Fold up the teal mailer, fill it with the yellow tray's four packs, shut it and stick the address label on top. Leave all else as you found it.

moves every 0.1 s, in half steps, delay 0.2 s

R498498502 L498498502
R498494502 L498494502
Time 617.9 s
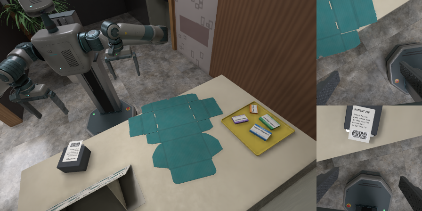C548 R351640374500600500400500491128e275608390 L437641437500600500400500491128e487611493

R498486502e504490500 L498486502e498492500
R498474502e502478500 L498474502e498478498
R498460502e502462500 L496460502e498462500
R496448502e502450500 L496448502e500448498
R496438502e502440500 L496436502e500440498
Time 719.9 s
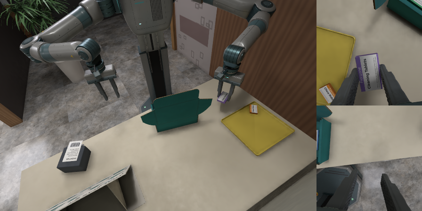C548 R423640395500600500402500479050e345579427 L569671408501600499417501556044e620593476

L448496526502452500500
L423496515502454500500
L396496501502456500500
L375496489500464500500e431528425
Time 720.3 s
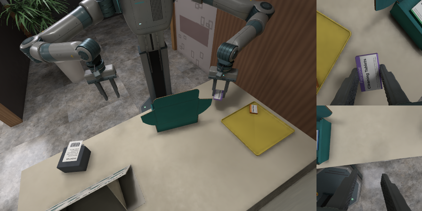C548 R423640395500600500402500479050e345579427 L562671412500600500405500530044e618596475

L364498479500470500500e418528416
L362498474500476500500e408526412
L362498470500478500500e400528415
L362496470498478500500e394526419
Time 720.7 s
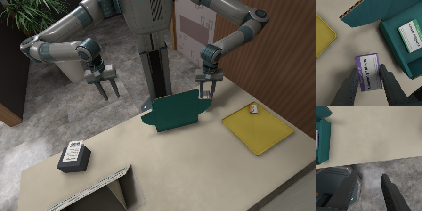C548 R423640395500600500402500479050e345579427 L544671411500600500401500512044e609600465

L362496470498478500500e390524426
L362498472498478502500e385522430
L362498472498478502500e381518434
L362498472498478502500
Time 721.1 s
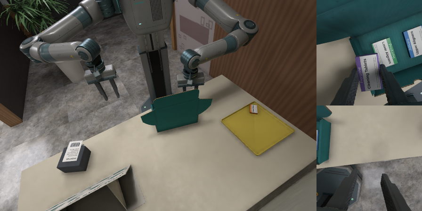C548 R423640395500600500402500479050e345579427 L518670405501600500400501497044e587605449

L368504471498478500500
L390532476498482500500
L417566484498486500500
L453600493
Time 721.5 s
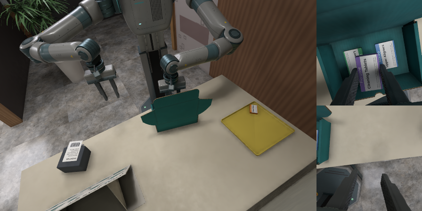C548 R423640395500600500402500479050e345579427 L495671400500600500401500484044e567608440

L480614499
L498600502
L504574502e489530515
L504542502
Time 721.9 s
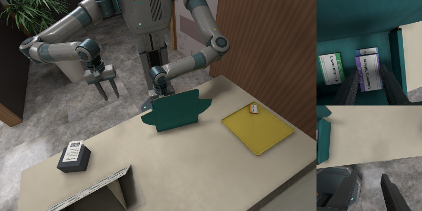C548 R423640395500600500402500479050e345579427 L487684398501600500402501479044e560615441

hold
hold
hold
hold
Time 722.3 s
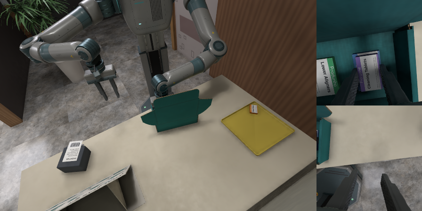C548 R423640395500600500402500479050e345579427 L487694398500600500402500480044e559619443

hold
hold
L504498504
hold
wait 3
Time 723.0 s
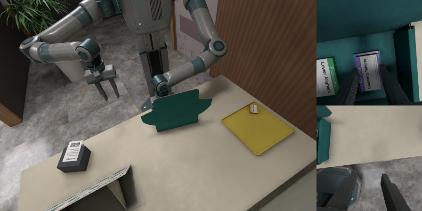C548 R423640395500600500402500479050e345579427 L487694398500600500402500480044e559619443

L500498502500500500515
L500498502500500500513
hold
hold
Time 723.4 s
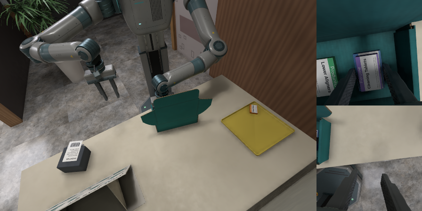C548 R423640395500600500402500479050e345579427 L487694398500600500402500480058e559619443

L502476502
L502436502
L504398502
L506376502
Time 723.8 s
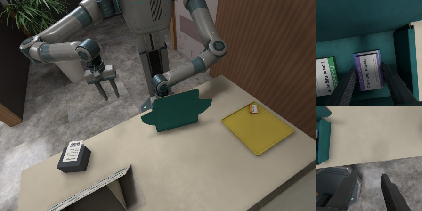C548 R423640395500600500402500479050e345579427 L487691398500600500402500479057e560618443

L529390510502504500500e537446483
L565418517502510500500e566454499
L604454527502516500500e596466521
L627478531500520500500
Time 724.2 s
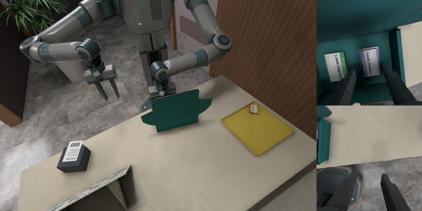C548 R423640395500600500402500479050e345579427 L491673399500600499402500481057e566609440

L635490533500522500500
L637496534500522500500
L637498534502522500500
L637498534502522500500
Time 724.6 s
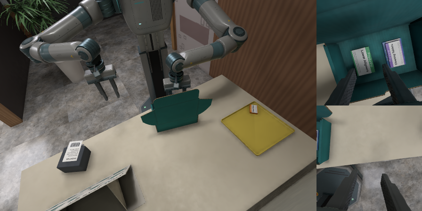C548 R423640395500600500402500479050e345579427 L512670404500600499400500493057e585606448

L637498532502522500500
L637500534502522500500e598470575
L637500532500520500500e590468576
L636500530500520500500e586466580
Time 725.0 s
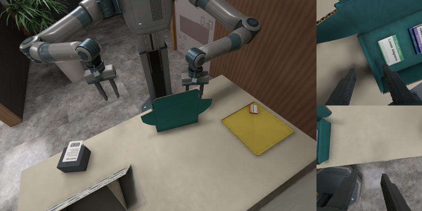C548 R423640395500600500402500479050e345579427 L532670408500600500400500505057e599604457

L636500524500520498500
L637502514500518498500
L638506500500514498500
L638508488500510500500
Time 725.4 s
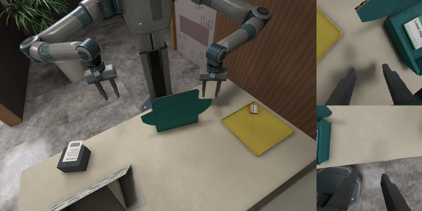C548 R423640395500600500402500479050e345579427 L555671412500600500401500517057e614598471

L637510478500508500500
L634512472500508500500
L634512468
L634512466500506498500e511484511
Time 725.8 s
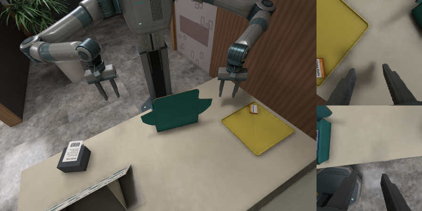C548 R423640395500600500402500479050e345579427 L578672410500600500403500523057e623594481

L630518467498506498500
L624528469498506498500
L611548476498508498500
L589572488500508498500
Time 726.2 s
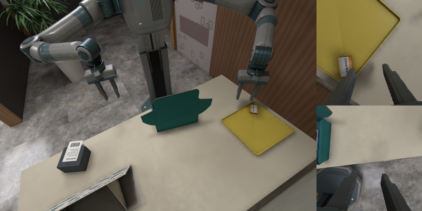C548 R423640395500600500402500479050e345579427 L602676404499600500404499527057e625592484

L560574496500508498500
L530550502
L510522501
hold
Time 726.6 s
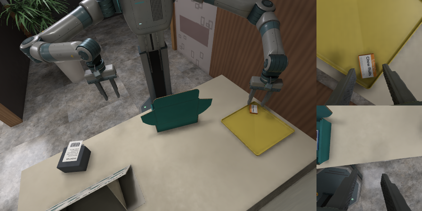C548 R424640395500600500402500479050e345579427 L614686402499600501405499531057e624595484

hold
L498498502
hold
hold
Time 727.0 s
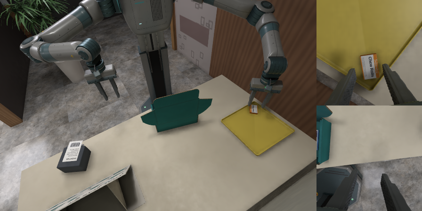C548 R423640395500600500402500479050e345579427 L615688402500600500405500531057e623596483

L498498502
L496496502
hold
hold
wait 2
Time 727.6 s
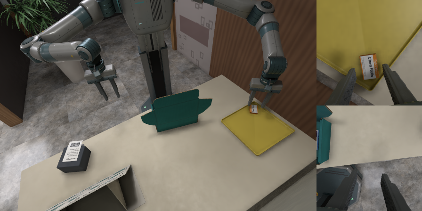C548 R423640395500600500402500479050e345579427 L615688402500600500405500531057e623596483

L498522498498500500503
L498544496
L496558496500500500495
L498550498
L498532500
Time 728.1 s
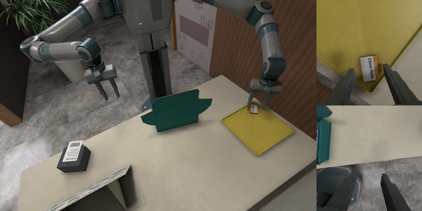C548 R423640395500600500402500479050e345579427 L615691402500600500405500531060e622598483

hold
hold
hold
hold
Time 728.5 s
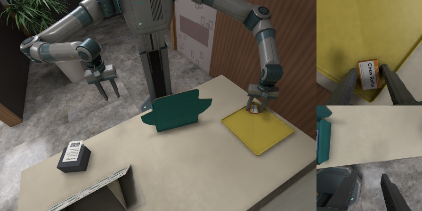C548 R423640395500600500402500479050e345579427 L614698401500600500405500531055e620601481

hold
hold
hold
L500498502500500500474
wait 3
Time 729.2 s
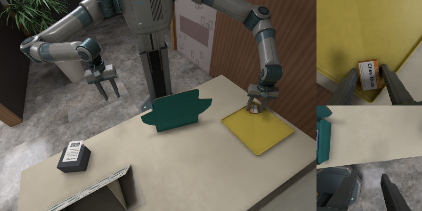C548 R423640395500600500402500479050e345579427 L615698401500600500405500531038e620601481

L498486502
L498470502e506482500
L498448504
L499434508
L499440510
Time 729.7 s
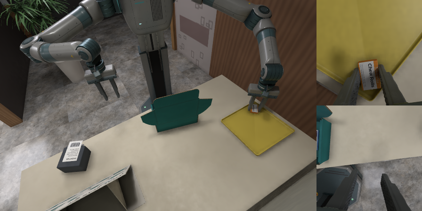C548 R423640395500600500402500479050e345579427 L614695401500600500405500531038e621601482

L499460508
hold
hold
hold
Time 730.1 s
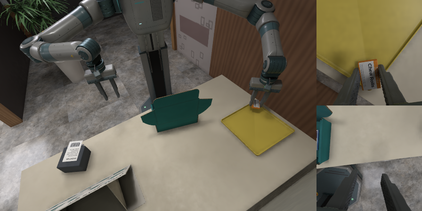C548 R423640395500600500402500479050e345579427 L614687402500600500405500531038e624596484

hold
L465468509498494500500
L429440515498488500500
L397422523500484500500
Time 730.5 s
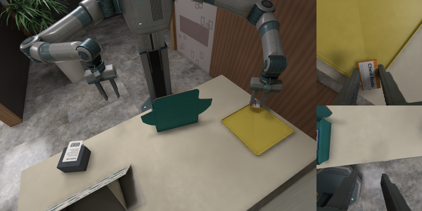C548 R424640395500600500402500479050e345579427 L614686402500600500405500531038e624595484

L384426528502486500500
L376442531502490500500e497488486
L370460533502492502500e490496479
L366476535e484506473
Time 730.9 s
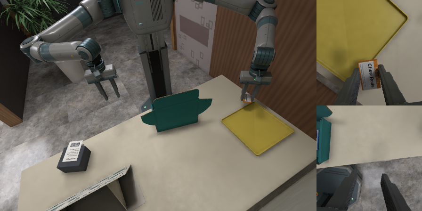C548 R423640396500600500402500479050e345579427 L598675405501600499403501523038e626593485

L364486536e478514465
L362492532500496502500
L361494524500492500500
L360494510500486500500
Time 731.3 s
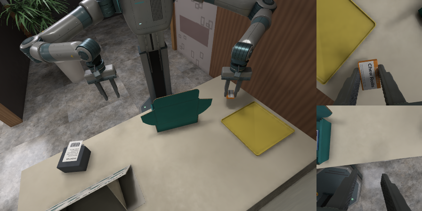C548 R423640395500600500402500479050e345579427 L576671411500600500402500521038e624593482

L360496498502482500500
L361496484502476502500
L362498476500472502500
L364498470500468502500e408528414
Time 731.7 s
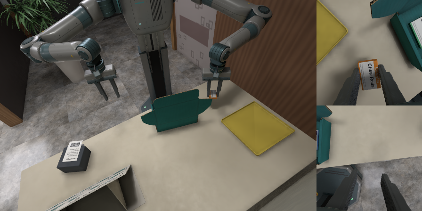C548 R423640395500600500402500479050e345579427 L553671412500600500401500513038e616597473

L364498470498468500500
L365498467498468500500
L370506469498470500500
L394534473498474500500
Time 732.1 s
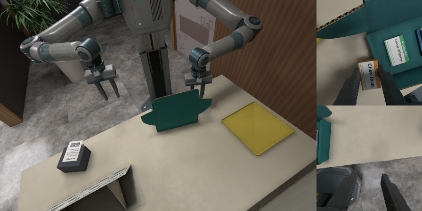C548 R423640395500600500402500479050e345579427 L530671407500600500400500495038e601603458

L423568483500482500500
L457600493500490502500
L482612499498496502500e467552510
L498598500
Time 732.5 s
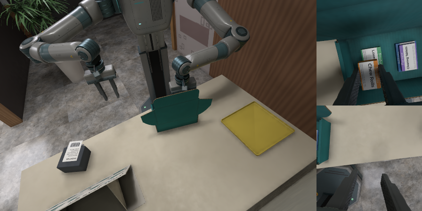C548 R423640395500600500402500479050e345579427 L513677403501600501402501481038e585609449

L502572502
L502540502
hold
hold
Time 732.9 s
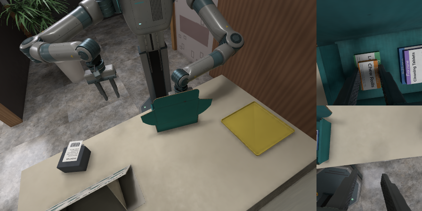C548 R423640395500600500402500479050e345579427 L511694402500600500402500480038e581617451

hold
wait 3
L504498502
hold
hold
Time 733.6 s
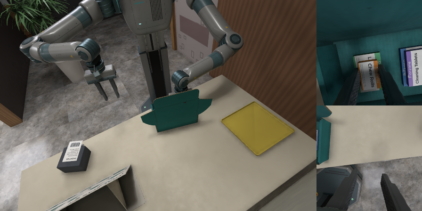C548 R423640395500600500402500479050e345579427 L511694402500600500402500480038e581617452

hold
R518498493500484500500 L502498502500498500514
R533498482500468500500 L502492502
R546496475502456498500 L502458502
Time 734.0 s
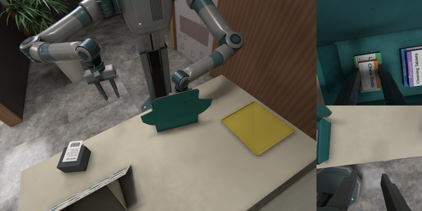C548 R423640395500600500402500479050e345579427 L512694402500600500402500480039e581617452

R550496472502452498500 L502418502
R550496472502452498500 L500386502
R550496472502450498500e553500462 L502374504500502500500
R550496472502452498500e555496462 L510374505500510500500
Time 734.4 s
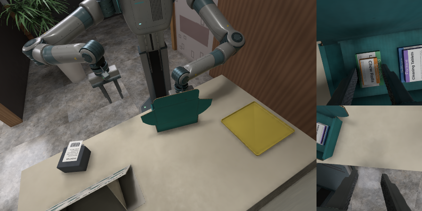C548 R431640390501600502412502453050e352580421 L512684402500600499402500479052e583613450

R550496472502452498500 L523378506502518500500
R550498472502452498500 L539400509502530500500e537434491
R550496472502452498500 L551420510502538500500
R550496472502450498500 L557438512500544500500
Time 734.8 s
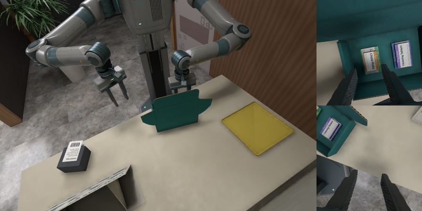C548 R439640385501600504429504430050e361579416 L515664403500600499401500487052e587603448

R550496472502450498500 L559444514500546500500
R550496474502452498500 L559446514500546500500
R548496473502452498500 L559446514502548500500
R548496473502452498500 L561446512502548498500
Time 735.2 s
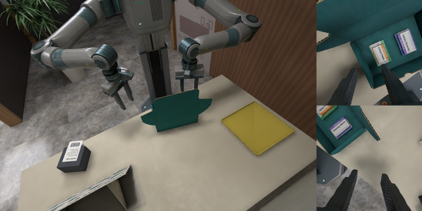C548 R448640380501600507452506413050e369579411 L524654404500600499401500513052e596595450

R548498473500452498500 L559446512500548498500
R548498473500452498500 L557448510500546500500
R548496473500452498500 L552452504500546500500
R548496471502452498500 L542462495502546502500
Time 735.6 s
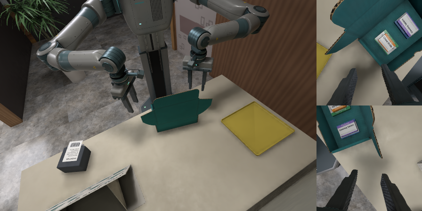C548 R455640376500600508474508404050e377579408 L533647406500600499407500537052e602590453

R548496473502452498500 L531470482504546502500
R546498471502452498500 L518482471504546502500
R544498473502454498500e563488484 L511488459504546502500
R531496482500466498500 L505494456504546502500
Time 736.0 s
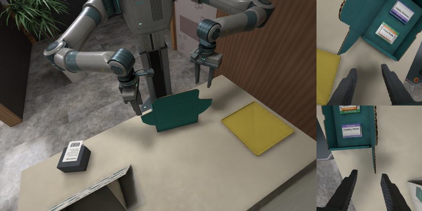C548 R464639370499600510506510401050e389578403 L540640403499600501422498563052e607584456

L503496454504546504500
L503496454504546504500
R498498502 L501494454504546504500
L503494452502546502500
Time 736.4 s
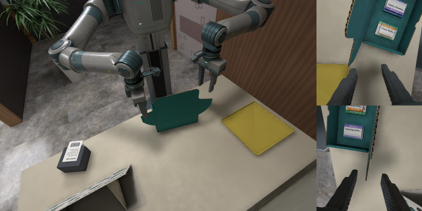C548 R468639367498600510521510403050e394577402 L541640396498600505442495581052e603582452

L503496452502546502500
L505496452502546504500
L503496456504544504500
L502496470502532502500
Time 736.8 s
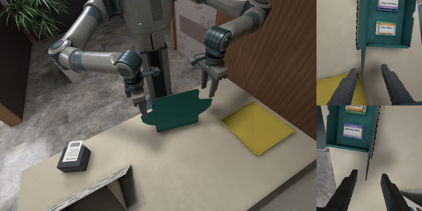C548 R468639367498600509521510403050e394577402 L542639388498600508463492592052e599581448

hold
L500498498
hold
hold
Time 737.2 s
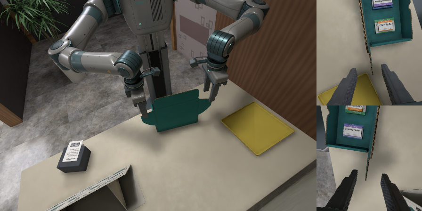C548 R468639367498600509521510403050e394577402 L542639383498599510479490597052e595579445

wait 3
L498498502
hold
hold
R499524508 L495524508500500500503
R497552512500498500500 L493552515e498524504
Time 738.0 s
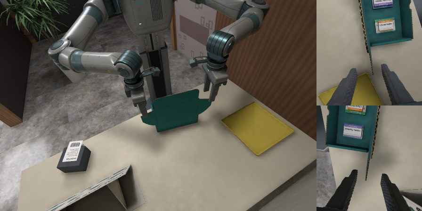C548 R468639367498600509520510403050e394577402 L542639383498600509479490597052e595579445

R495578514 L493578519500498500495
R495582512 L495582514
R497560510 L497560510
R498532506 L498532506
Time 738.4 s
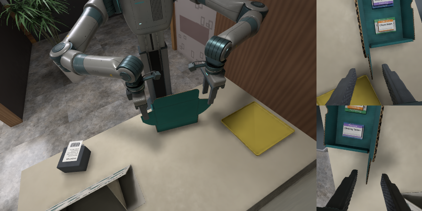C548 R467646369498600510521510403050e393580403 L541646384498600510479490597050e595583445

hold
hold
hold
hold
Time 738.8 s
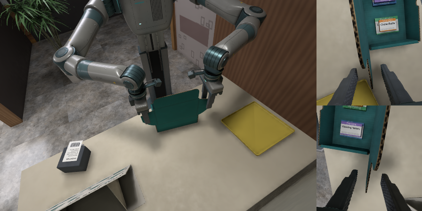C548 R467654369498600510521510403050e393585404 L541654385498600510478490597050e595587447

hold
hold
R500496502500500500460 L500498502500500500460
R500496502500500500460 L500498502500500500460
R500496502500500500460 L500498502500500500460
